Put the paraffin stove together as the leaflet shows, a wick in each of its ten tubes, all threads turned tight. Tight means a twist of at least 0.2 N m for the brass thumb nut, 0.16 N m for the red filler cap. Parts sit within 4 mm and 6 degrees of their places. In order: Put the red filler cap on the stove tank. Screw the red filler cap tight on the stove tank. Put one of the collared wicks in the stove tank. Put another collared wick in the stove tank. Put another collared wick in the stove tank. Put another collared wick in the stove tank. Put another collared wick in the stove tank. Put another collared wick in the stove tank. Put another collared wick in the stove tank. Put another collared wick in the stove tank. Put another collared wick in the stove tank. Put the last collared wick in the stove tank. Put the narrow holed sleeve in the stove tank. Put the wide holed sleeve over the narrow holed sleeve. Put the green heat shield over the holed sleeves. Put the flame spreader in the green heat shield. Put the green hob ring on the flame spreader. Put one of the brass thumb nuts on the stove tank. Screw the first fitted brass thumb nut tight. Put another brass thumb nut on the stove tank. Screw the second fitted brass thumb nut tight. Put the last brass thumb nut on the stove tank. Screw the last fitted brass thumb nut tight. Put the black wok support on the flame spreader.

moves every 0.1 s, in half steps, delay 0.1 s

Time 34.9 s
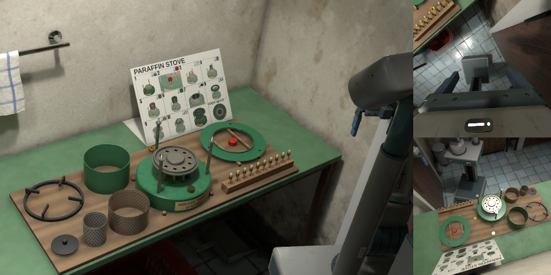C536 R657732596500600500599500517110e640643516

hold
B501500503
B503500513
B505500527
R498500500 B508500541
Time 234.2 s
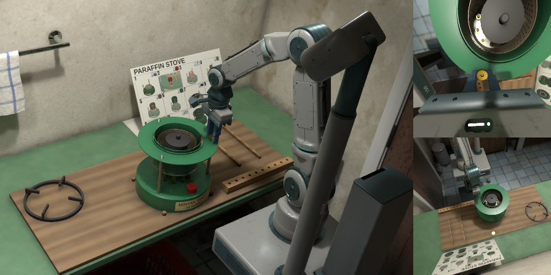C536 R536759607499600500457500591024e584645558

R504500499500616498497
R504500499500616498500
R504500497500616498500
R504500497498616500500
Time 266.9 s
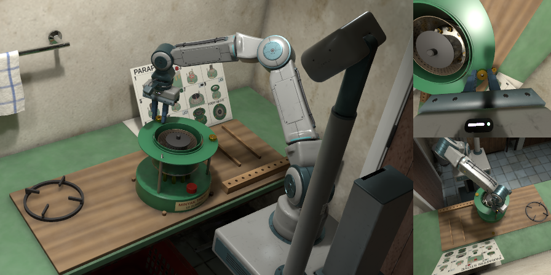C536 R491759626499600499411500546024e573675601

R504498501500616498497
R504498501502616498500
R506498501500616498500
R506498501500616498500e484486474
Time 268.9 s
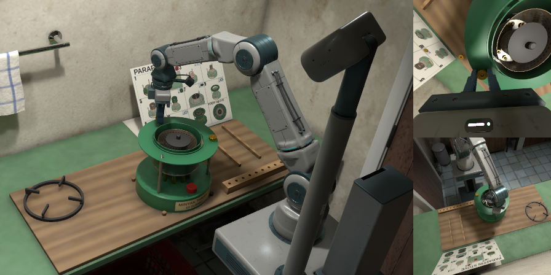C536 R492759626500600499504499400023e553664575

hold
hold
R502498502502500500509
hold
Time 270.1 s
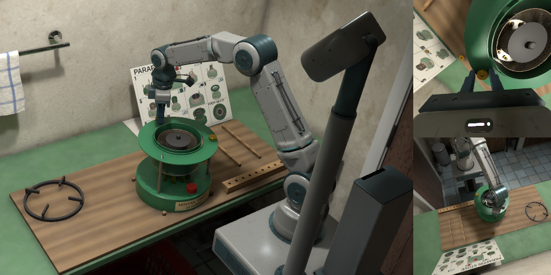C536 R492759626500600500524500403032e554664575

R500500500500384500500
R500500498500384500500
R500500500500384500500
R500500502500384500500
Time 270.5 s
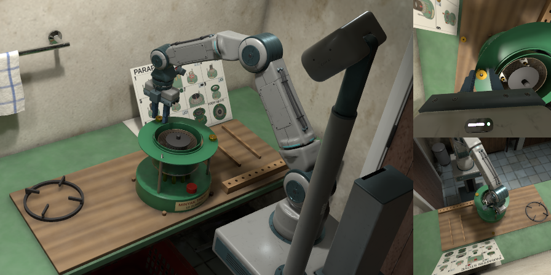C536 R492759626500600500588500453032e558665580

R500500500498384500500e523510529
R500500500498384500500
R502500500500384500500
R500500500500384500500
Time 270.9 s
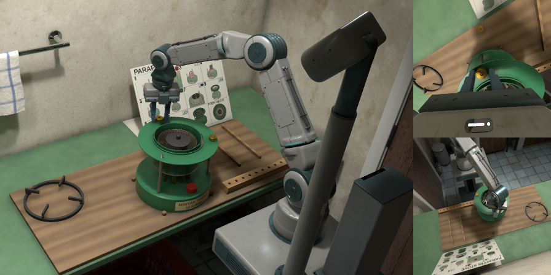C536 R492759626500600499594500534032e562666586

R500502498500384500500
R500502500500384500500e521514531
R500500500500384500500
R500500500500386500500
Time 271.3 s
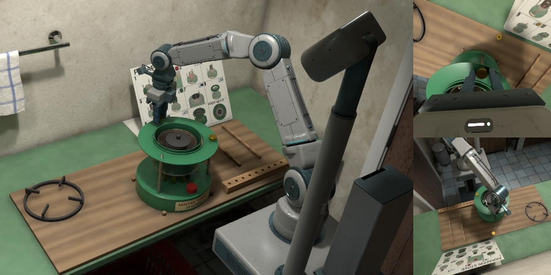C536 R492759626500600499538501593032e566668591

R500500500500386500500
R500500500500384500500
R500500500500384500500e521522531
R500500500500384500500
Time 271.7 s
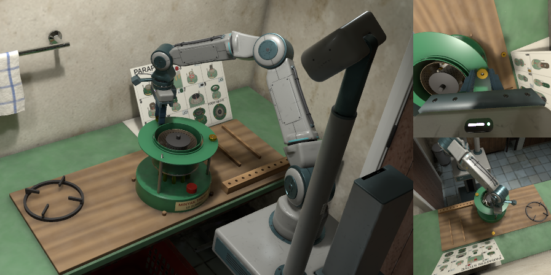C536 R492759626500600500457500590032e570672597

R500500500500384500500
R500500498500384500500
R500500500500384500500
R500500500500384500500e517530530
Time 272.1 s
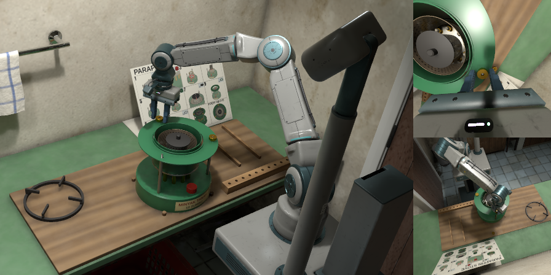C536 R492759626500600500404500528032e573676603

R500500500498384500500
R500502500498384500500
R500500500500384502500
R500500498500384502500
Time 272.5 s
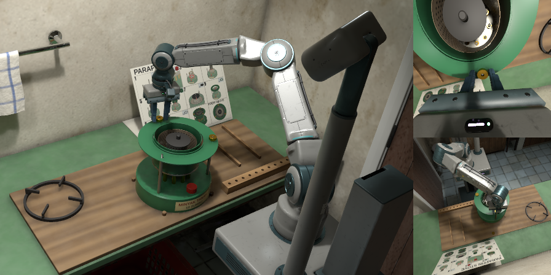C536 R492759627500600499415500448032e576683608

R502500500500386500500e511532523
R500500500500418500500
R500500500500462500500
hold
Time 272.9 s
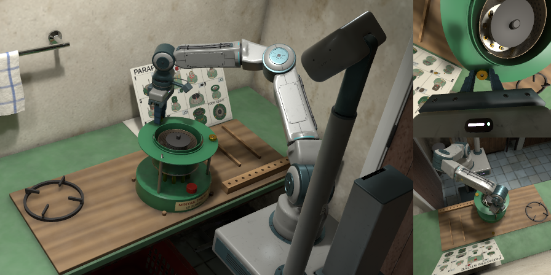C536 R492759627500600499474499404032e578688612

hold
R500502500500502500489
hold
R500500500
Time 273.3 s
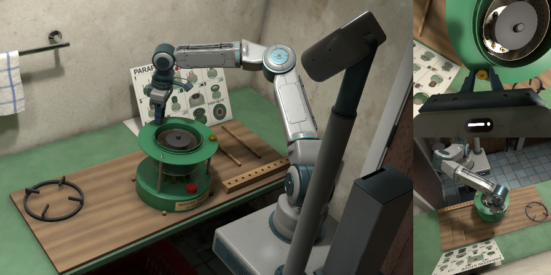C536 R492759626500600500477500403030e578688612

hold
hold
R500500500500532500500
R500500500500578500500
R500500500500608500500
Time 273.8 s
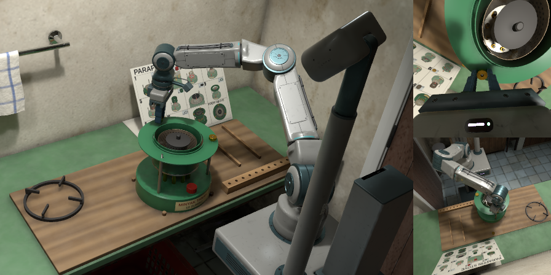C536 R492759627500600500470500405023e578688612

R500500500500616500500e491474479
R500500500500616500500
R500500502500616500500
R502500502500616500500
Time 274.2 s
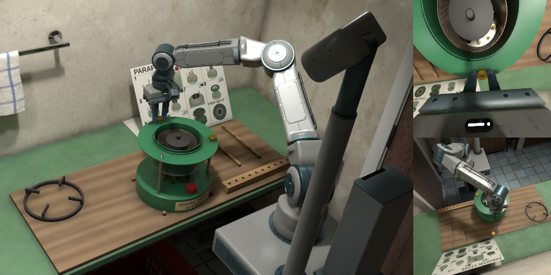C536 R492759626500600499410499455024e576682608

R502500502500616498500e486474476
R502500502500616498500
R502498502500616498500
R504498501500618500500
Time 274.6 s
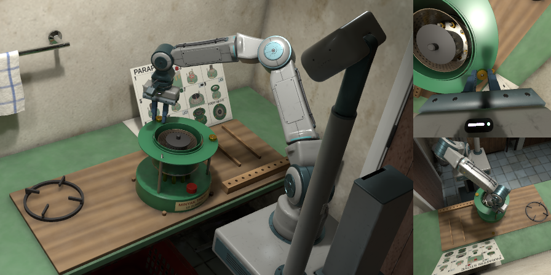C536 R491759626500600499407500536024e573676602

R504498501500618500500e486480474
R504498501500616498500
R504498501500616498500
R506498501500616498500
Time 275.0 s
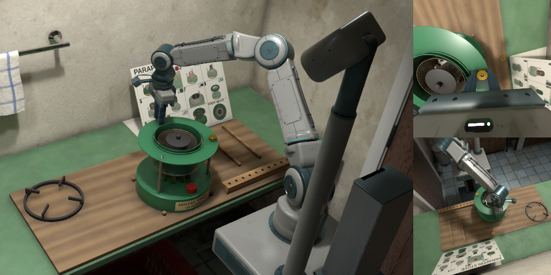C536 R491759626499600499465500594024e570672597

R506498499500616498500
R506498499500616498497
R506498499500616498500e482488476
R506498499500616498500
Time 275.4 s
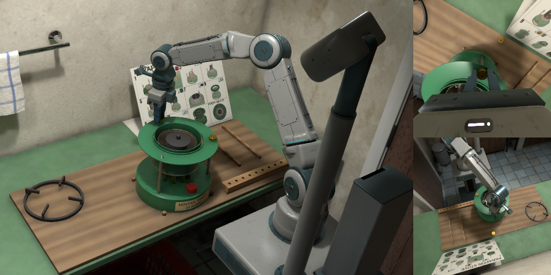C536 R491759627499600500546501589024e566668590

R506498499498616498500
R506498499498616498500
R506498499500616498500
R504498499500616498500
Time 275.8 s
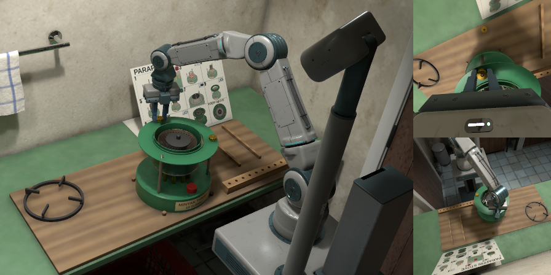C536 R491759627499600499597501525023e562666585

R504498499500616498500e483496480
R504498499500616498500
R504498499500616500500
R504498499500616500500
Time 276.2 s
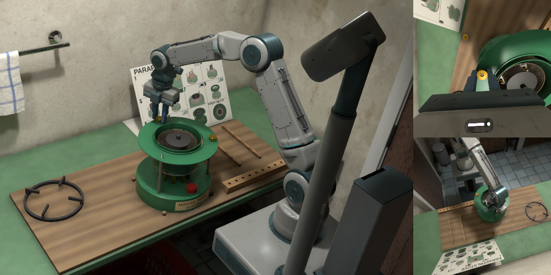C536 R492759627500600500583500445023e558665580

R504498499500616500500
R502498500500616498500
R502498500500614498500
R502498502500582500500
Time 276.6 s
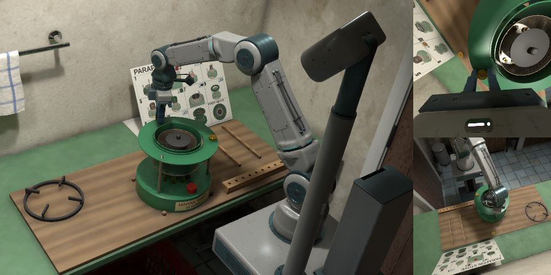C536 R492759626499600499515500401023e553664575

R502498502500538500500
hold
hold
R502498502500498500509
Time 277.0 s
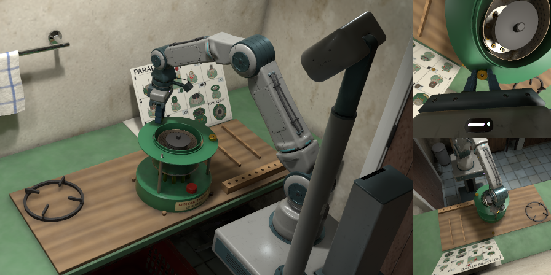C536 R492759626499600499477499403023e551664573

hold
hold
R500500498500468500500
R500500498500426500500e517500518
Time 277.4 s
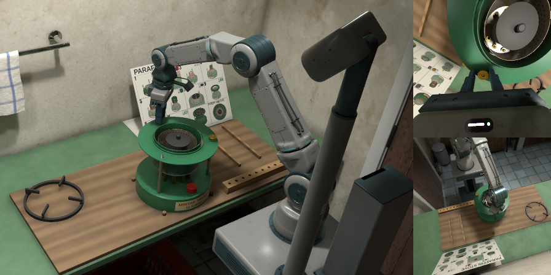C536 R492759627499600499478499403032e552664573

R500500500500398500500
R500500502500392500500
R500500500500392500500
R500500500500392500500
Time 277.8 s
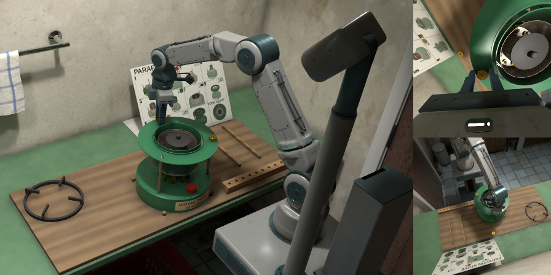C536 R492759627500600499540499408032e555664577

R500500500500390500500
R500500500500392500500e520504525
R500500500500422500500
R502500500500464500500
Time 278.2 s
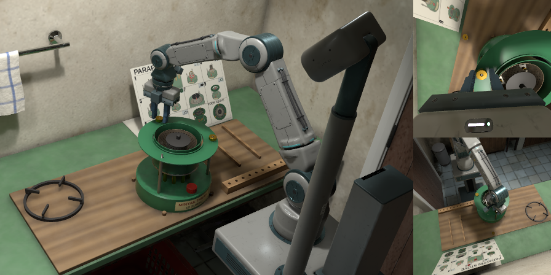C536 R492759626500600499593500463032e559665581

hold
hold
R500500500500502500487
hold
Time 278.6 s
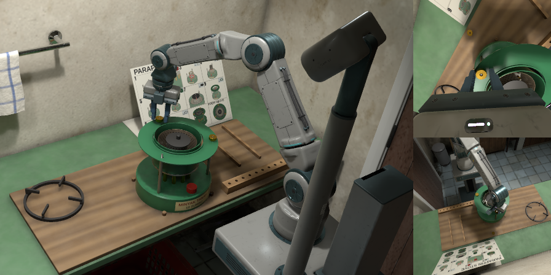C536 R492759626500600500598500478032e560665582

hold
hold
hold
R504500497500524500496
R504500497500554500500
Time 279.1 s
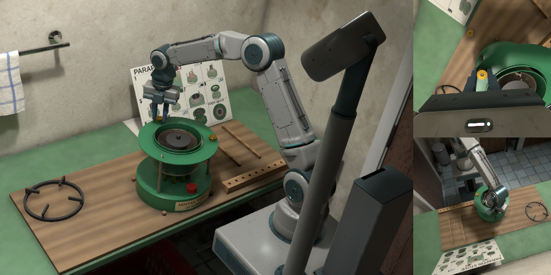C536 R492759627500600500598500478023e559665582

R504500497500574500500
R502500500500580500500
R502500500500580500500
R502500500500578500500
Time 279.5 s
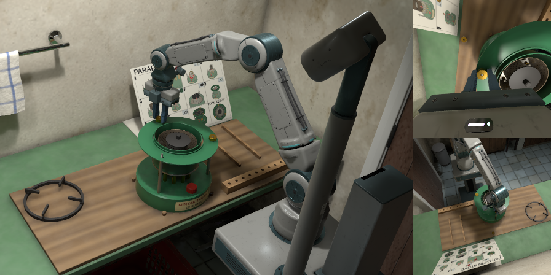C536 R492759627500600500578500437023e557665579

R502500500500568500500
R502500500500554500500
R502500500500534500504
hold
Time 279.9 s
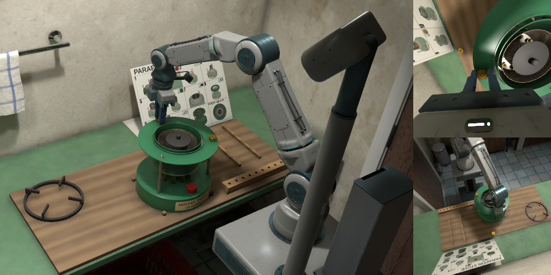C536 R492759627500600500541500409025e555664576

hold
hold
hold
R500500500500502500510
R500500500500502500508
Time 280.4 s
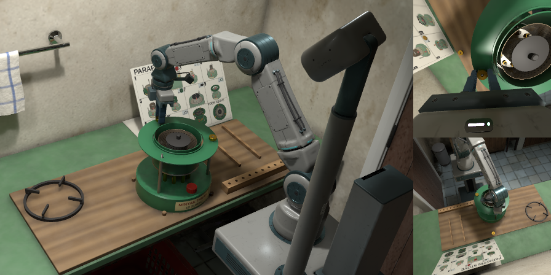C536 R492759627500600500535500406024e554664576

hold
hold
R500492500500498500500
R500472500500488498500
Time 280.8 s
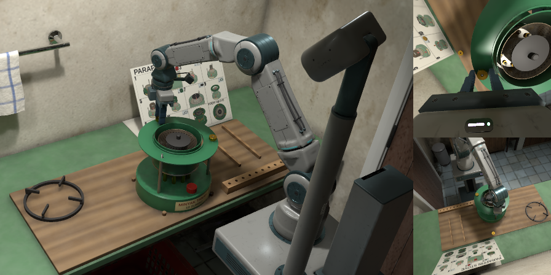C536 R492759627500600500534500406032e554664576

R499456508500474498500e513498508
R492458527497448496500
R487476548497426494506
R481508562497416492500
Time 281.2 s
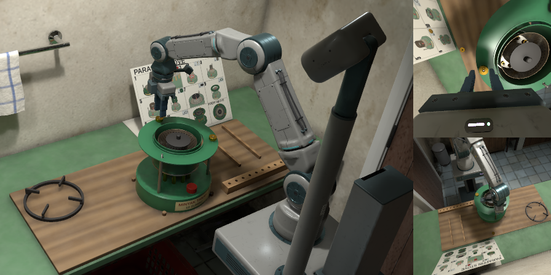C536 R491752629501600499552499415032e556665578

R481534562495416495500
R484550557495416495500
R486556553495414495500
R485560547493414495500
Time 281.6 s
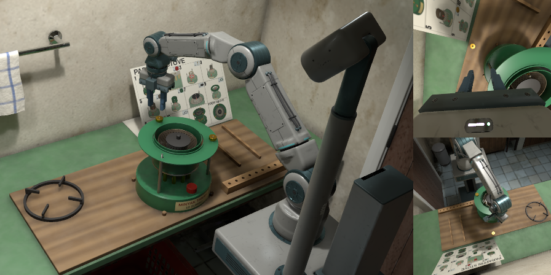C536 R488757641506600498591494460038e551677589

R488564542491416493500
R492568538491416493500
R493570531491414495500
R494572525489414496500
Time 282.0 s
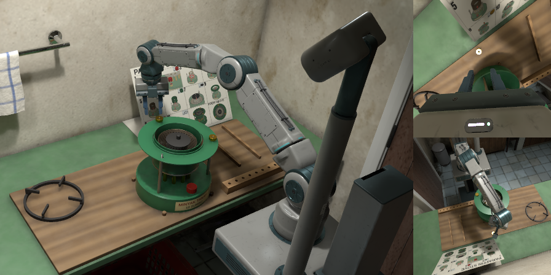C536 R485770650511599498597489520038e546693598

R495574521489416496500
R498578514487416496500
R503578506485416496500
R506576497485416496500
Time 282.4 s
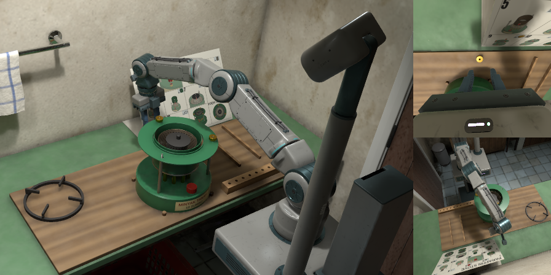C536 R484785655516599497567491573038e542708603

R507572493485422496500
R506562489489440496500
R505550491491460497500e503526508
R503532493496480499500
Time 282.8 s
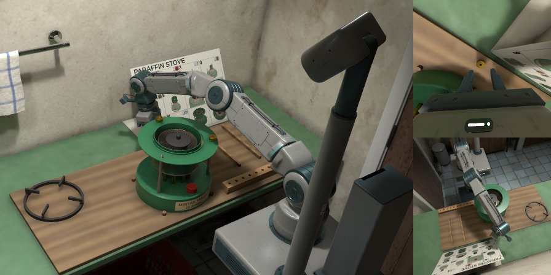C536 R485800654520598497520499598038e541717605

R502516500
R500508500
hold
hold
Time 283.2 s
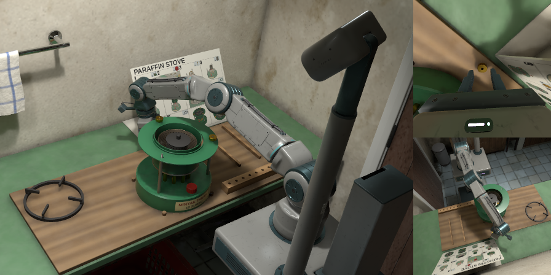C536 R486805653521598497511501599038e541720606

hold
hold
R502516500
R504532499
R502532500
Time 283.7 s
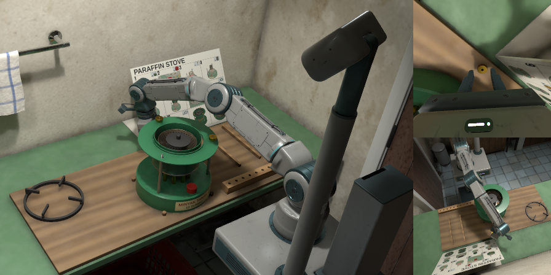C536 R486807653521598497511501599038e541720606

R500518500
R500508500
hold
hold
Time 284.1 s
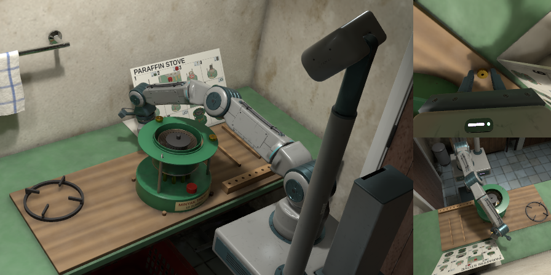C536 R486811653521598497511501599038e540723606

R500500500500500502482
hold
hold
hold
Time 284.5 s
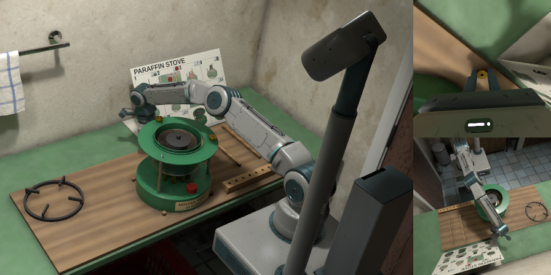C536 R486811653520598497511501599024e541722606

R500494500500496500500
R498472502496484503500
R496446503493468505500
R493416497489444508500
R488398490487424510500
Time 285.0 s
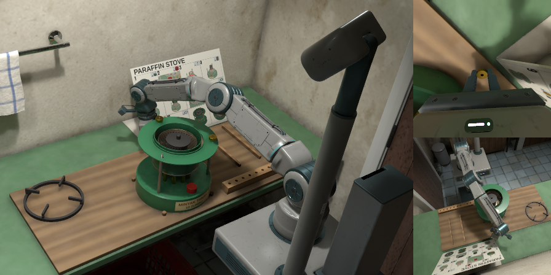C536 R486806653519598497500503600024e542719607

R487390480486414512500
R486392472486414512500
R482396460488414512500e534436495
R480400450490412512500e537440492
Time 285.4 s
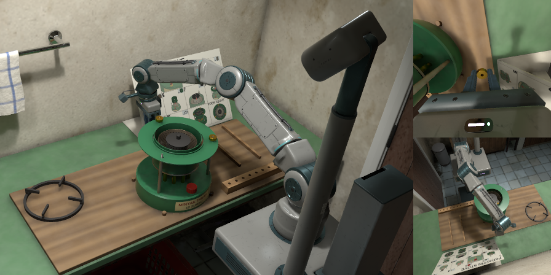C536 R483784650512599497444509582024e548704606

R483406442492412513500
R486410433492412513500
R489416425494412513500
R492420420496412513500
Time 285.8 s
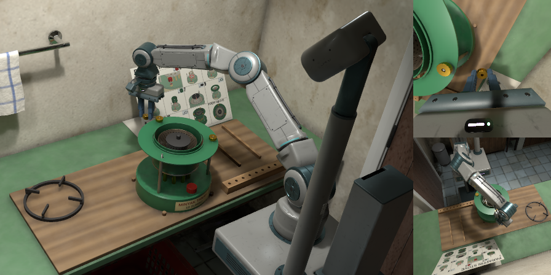C536 R479764638505600496406506532024e556690604

R497426415498414512500
R505432412498414514500
R514438407500412514500e557452489
R524444405502412514500
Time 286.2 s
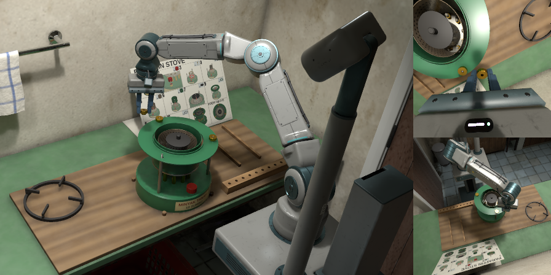C536 R479749620497600496405496470024e565678600

R534454404504414514500
R540462403504414514500
R551476405506412513500
R557490409508412515500e577484503
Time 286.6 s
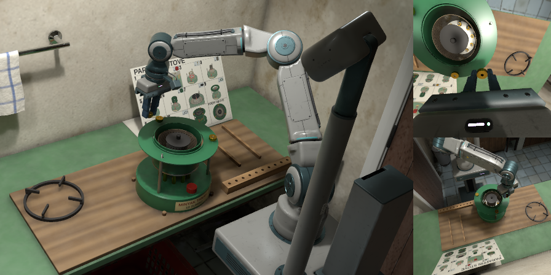C536 R485738600490599495442490419024e578669597

R562514414510414515500e574508523
R559536422510416513500e561550558
R541552447510428511500e536584580
R520558473507444509500e512594577
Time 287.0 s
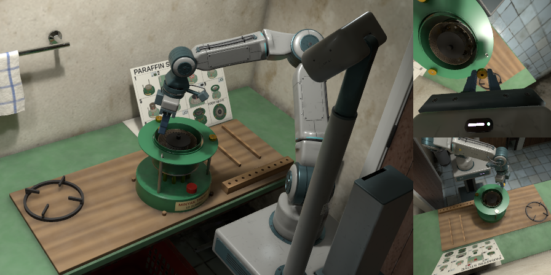C536 R497740582483598495501495400024e593670601

R506544489503470506500e499564549
R501524496500490502500
R500512498
R500510500
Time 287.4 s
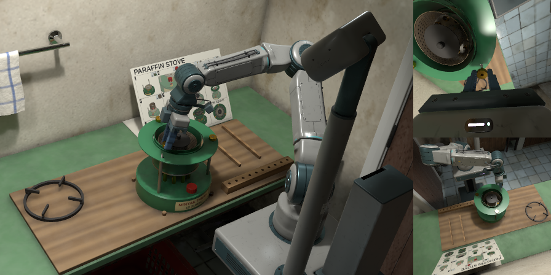C536 R500749579480598494527499404024e595683612

R500508502
R500506500
hold
R500502500
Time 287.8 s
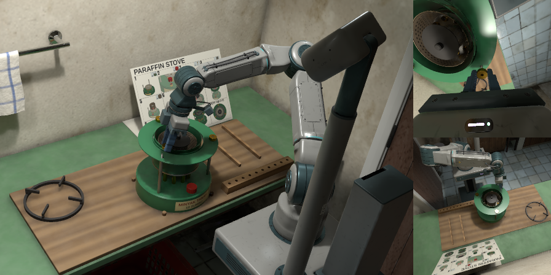C536 R500751579480598494527499404024e594683612

hold
hold
hold
R492506499
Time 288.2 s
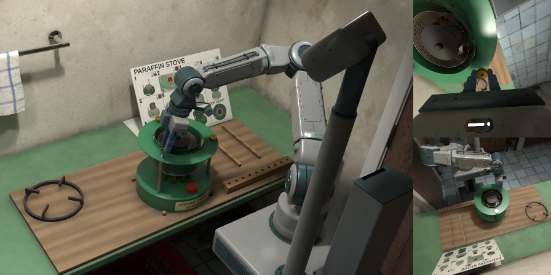C536 R500751579480598494527499404024e594684612

R486512498
R486516498
R494514501
R500512500
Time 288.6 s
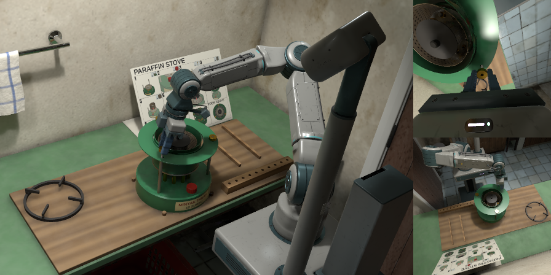C536 R498754578480598494527499404024e592684613

R502512500
R500516500
R500518500
R500512500
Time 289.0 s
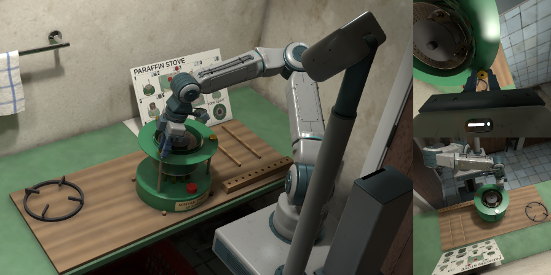C536 R498757578480598494527499404023e591685613

hold
hold
R500502502500546500500
R500502502500592500500e491432451
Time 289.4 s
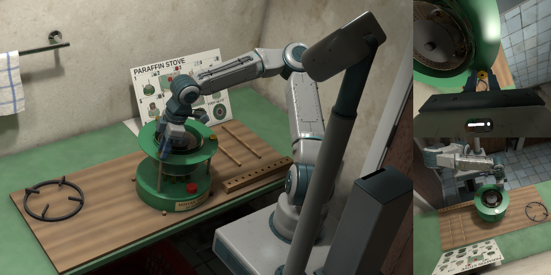C536 R498758578480598494524499403023e591686613

R500502502500616500500
R503502504500616498500
R503502504500616498500
R503502506500618498500e455446430
